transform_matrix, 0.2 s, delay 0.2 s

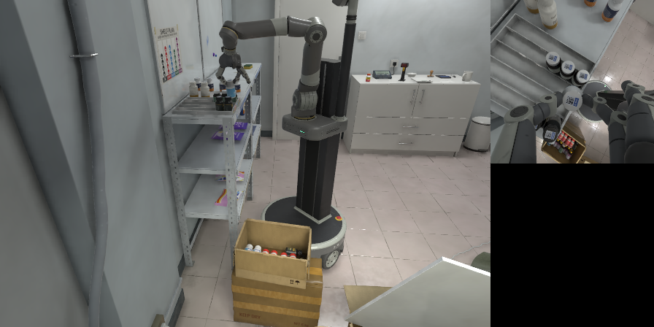R 414 -228 1243, -21 -40 -89, -95 28 10, 30, tips 0 -27 175, 30 96 176, 0 26 177, -30 99 175. Base. Camera 1325 1140 1577, -53 -72 -46, -80 60 -3
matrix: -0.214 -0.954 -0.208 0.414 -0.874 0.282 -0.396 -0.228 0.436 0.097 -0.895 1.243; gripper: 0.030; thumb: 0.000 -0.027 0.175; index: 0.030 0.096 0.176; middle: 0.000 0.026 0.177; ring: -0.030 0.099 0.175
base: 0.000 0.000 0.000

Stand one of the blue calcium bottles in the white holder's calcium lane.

matrix: -0.213 -0.955 -0.205 0.415 -0.873 0.280 -0.400 -0.229 0.439 0.093 -0.893 1.207; gripper: 0.015; thumb: 0.000 -0.021 0.173; middle: 0.000 0.015 0.174
